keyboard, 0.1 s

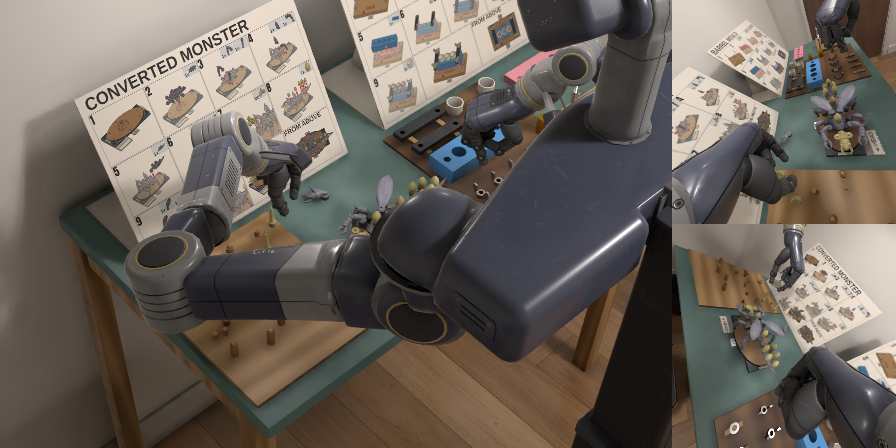R 255 1224 1285, 0 100 1, -99 0 14, 0, tips 21 44 80, 18 47 124, 6 44 75, -10 40 66, -22 39 60. L -57 1228 1190, 14 99 -8, -37 -2 -93, 11, tips 15 -29 125, 15 -65 125, 6 -43 74, -10 -40 66, -21 -39 59. Base. Camera 1345, 1 73 68, 100 -1 0

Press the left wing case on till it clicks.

L> a13 f12 s2 k1 e1 l2 x1
